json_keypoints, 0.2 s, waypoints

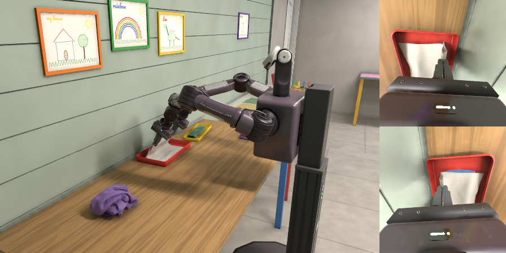R 707 -91 881, 48 5 -88, -87 -10 -48, 3. L 685 102 881, 47 5 -88, 87 10 48, 2. Base. Camera -290 1354 1486, 49 -82 -31, -86 -52 0
{"right": {"points": [649.3, -97.7, 985.7, 716.7, -90.0, 886.1, 697.0, -92.4, 875.1]}, "left": {"points": [628.0, 95.9, 986.4, 694.5, 103.3, 886.1, 675.2, 101.0, 875.6]}, "base": [0.0, 0.0, 0.000]}

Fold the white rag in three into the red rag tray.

{"right": {"points": [633.7, -100.2, 974.7, 704.2, -92.3, 877.0, 682.2, -94.9, 864.3]}, "left": {"points": [611.9, 94.0, 975.9, 680.1, 101.9, 876.9, 662.8, 99.8, 866.9]}}
